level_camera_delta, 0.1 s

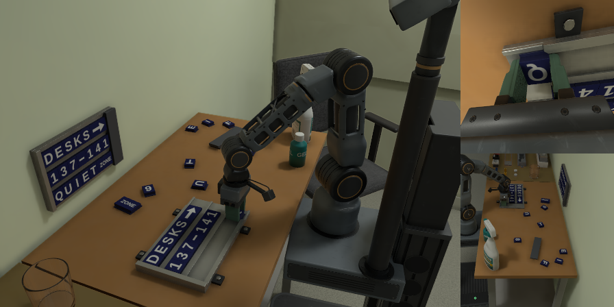R 13 665 845, -1 100 0, -37 -1 -93, 33. Base. Camera 690, 0 49 87, 100 0 0

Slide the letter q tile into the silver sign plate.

R492500479500500500491 B500500500
